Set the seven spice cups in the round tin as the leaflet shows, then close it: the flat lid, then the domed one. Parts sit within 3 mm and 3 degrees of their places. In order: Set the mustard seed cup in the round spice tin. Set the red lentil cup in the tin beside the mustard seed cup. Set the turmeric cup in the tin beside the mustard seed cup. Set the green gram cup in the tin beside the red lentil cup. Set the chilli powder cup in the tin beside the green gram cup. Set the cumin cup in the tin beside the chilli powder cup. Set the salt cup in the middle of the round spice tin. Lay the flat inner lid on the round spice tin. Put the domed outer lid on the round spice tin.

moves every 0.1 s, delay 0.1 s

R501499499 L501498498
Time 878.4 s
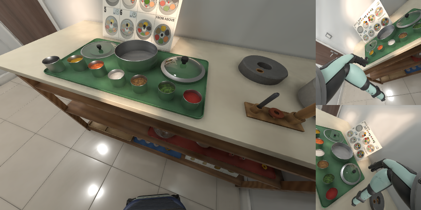C554 R531494302500600500494500600081t513490603i518589604m503590605e592487255 L425513264500600500506500400081t513510603i518411604m503410605e376513210 E496528

R501496498 L501496498
R501491497e499492497 L500492497501500500500e500492496
R501485496501500500500e500485494 L500486496e500484491
R501480494e501479492 L501480495e501476487
R501477496501500500500e500476492 L501477495e502471486
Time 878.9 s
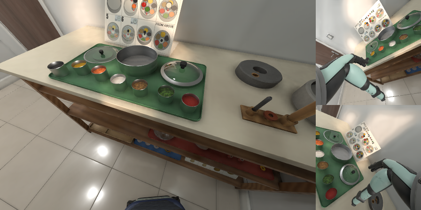C552 R531495305500600501494499600081t513490603i518589604m503590605e592488255 L425515267500600501506501400081t513510603i518411604m503410605e376514210 E496528

R501474498e498473491 L501474497e503467483
R501473499e497473492 L500473499501500500500e505465482
R501475500e497475493 L500475499e505466483
R501478499e498476494 L501478499e504468485
R501479499e499477494 L501479499e505468486
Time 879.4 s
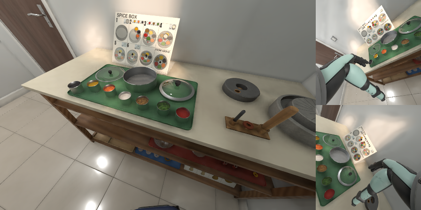C547 R530500315500600501494499600081t513490603i518589604m503590605e590491261 L425520277500600501506501400081t513510603i518411604m503410605e378514211 E496528

R501480500e499477494 L501480499e505469486
R501480500e499478495 L501480499e505468486
R500479499e498477495 L500479499e506467486
R501478499e498477494 L500478499e507466486
R501480500e498478495 L501480499e507467487
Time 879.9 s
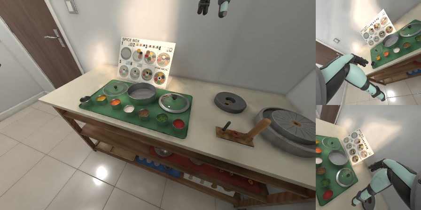C543 R529505325500600501493499600081t513490603i518589604m503590605e588495267 L424525287500600501507501400081t513510603i518411604m503410605e381512212 E496528

R501480500e498478495 L501479499e508467488
R501480500e498479496 L500479499e508467489
R501480500e498479496 L500479500e508467490
R501479500e497478495 L501478500500500500500e510466490
R501480500e497479496 L501480499e509468491
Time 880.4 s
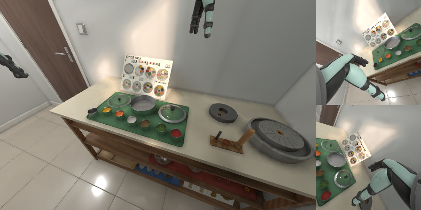C539 R528510335500600501493499600081t513490603i518589604m503590605e586498273 L423530296500600501507501400081t513510603i518411604m503410605e385509214 E496528

R501481500e497480497 L501480499e508469492
R500480500e497479496 L500480500e509469493
R501480500e496479496 L500480500500500500500e509469494
R501481500e497480497 L501480500e509470495
R501485501499500500500e498481498 L501484500e508472496
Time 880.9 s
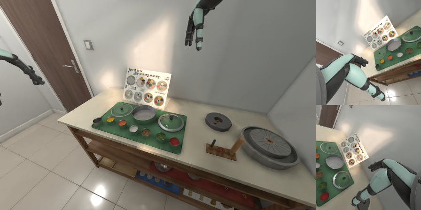C536 R528513343500600501493499600081t513490603i518589604m503590605e584500278 L423533305500600500507500400081t513510603i518411604m503410605e389506217 E496528

R501489501e499484499 L501489500500500500500e506476497
Re500492500 L501493500e505485499
R500499500 L500497500
L500499500
hold
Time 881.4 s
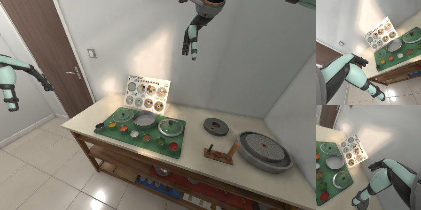C534 R527517347500600500493500600081t513490603i518589604m503590605e583501281 L422537308500600500507500400081t513510603i518411604m503410605e390505219 E496528

R501496498
hold
B501501497
B504505488
B509510475
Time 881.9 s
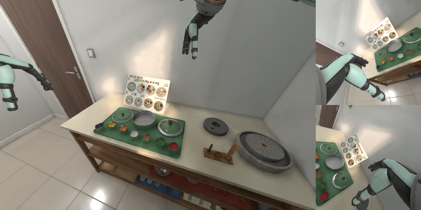C534 R527517347500600500493500600081t513490603i518589604m503590605e583501282 L422536308500600500507500400081t513510603i518411604m503410605e390505220 E496528

B515515461
B520520449
B523523440
B526525433
B528527429
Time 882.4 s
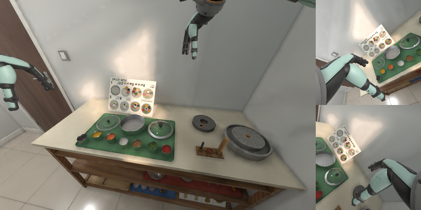C534 R527517347500600500493500600081t513490603i518589604m503590605e584501281 L422537308500600500507500400081t513510603i518411604m503410605e391505220 E496528

B528527429
B527526431
B524524436
B521521445
B517517455
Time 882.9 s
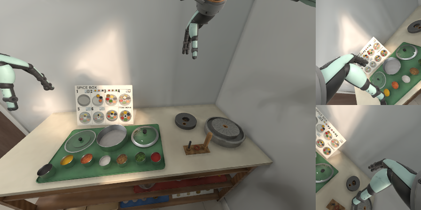C534 R528517347500600500493500600081t513490603i518589604m503590605e584501281 L422537308500600500507500400081t513510603i518411604m503410605e392505215 E496528

B512513467
B507507481
hold
hold
hold
